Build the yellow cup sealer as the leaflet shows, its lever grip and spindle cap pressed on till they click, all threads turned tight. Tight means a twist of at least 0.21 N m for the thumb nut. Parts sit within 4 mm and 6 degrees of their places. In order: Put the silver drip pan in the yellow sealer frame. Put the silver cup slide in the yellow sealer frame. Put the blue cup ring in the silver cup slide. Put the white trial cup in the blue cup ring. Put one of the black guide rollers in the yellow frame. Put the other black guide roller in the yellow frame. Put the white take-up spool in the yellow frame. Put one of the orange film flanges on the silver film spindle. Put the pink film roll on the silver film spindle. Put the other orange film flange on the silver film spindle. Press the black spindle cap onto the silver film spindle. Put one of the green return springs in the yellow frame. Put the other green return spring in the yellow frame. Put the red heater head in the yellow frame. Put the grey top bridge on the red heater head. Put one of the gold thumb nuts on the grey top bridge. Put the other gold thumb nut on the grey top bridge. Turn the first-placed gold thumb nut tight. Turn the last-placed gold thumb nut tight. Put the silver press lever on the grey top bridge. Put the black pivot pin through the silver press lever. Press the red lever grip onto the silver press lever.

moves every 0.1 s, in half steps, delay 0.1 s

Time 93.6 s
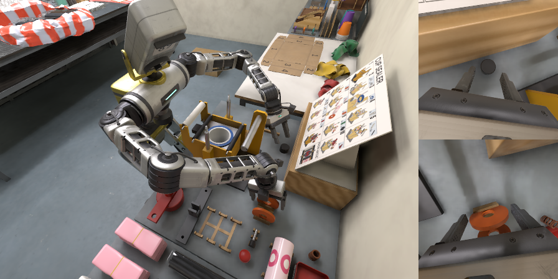C548 R543680327519598490587479455096e466605315 L573675399531581450416499446056e535626495

R502500500500500500460
R500500500500500500460
R500500500500500500490
R500500500500500500490
R500500500500500500490
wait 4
R500476500
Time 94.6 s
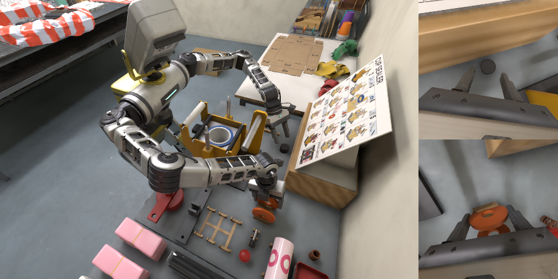C548 R543680327519598490587479455079e466605315 L573675399531581450416499446056e535626495

R498452500e492474498
R494434502e486458499
R484430505
R470422509
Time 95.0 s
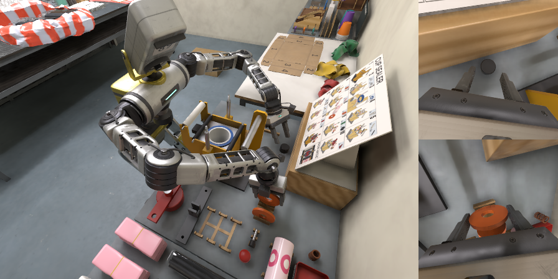C548 R542670327519598490587479455079e463598314 L573675399531581450416499446056e535626495

R461414514
R453412518
R451414524e458450492
R447420536e460450498
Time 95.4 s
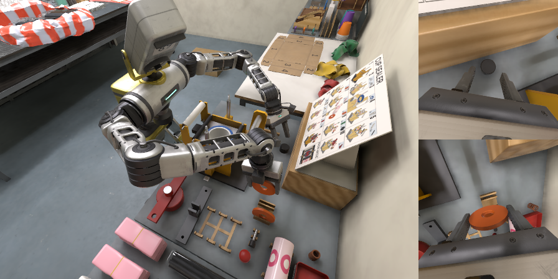C548 R533652330519598490586479455079e454588311 L573675399531581450416499446056e535626495

R448428548e466456501
R450436554e472462505
R454442556e478464509
R464456550
